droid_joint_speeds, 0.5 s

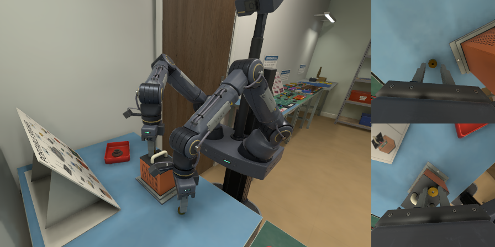R joints 2 46 37 77 -45 79 -89, 530 -77 132, 0 0 -100, -74 -67 0, 25. L joints -33 55 -38 78 12 58 149, 557 117 44, 0 0 -100, -54 -84 0, 38. Torso joints 446. Base. Camera 859 395 499, -67 -63 -40, -70 71 6

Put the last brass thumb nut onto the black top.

[-0.24, -0.09, -0.43, -0.01, 0.28, -0.11, 1.92, 0.83, 0.00, 0.00, 0.00, 0.00, 0.00, 0.00, 0.00, 0.65, -0.001, 0.000, 0.000, 0.000]
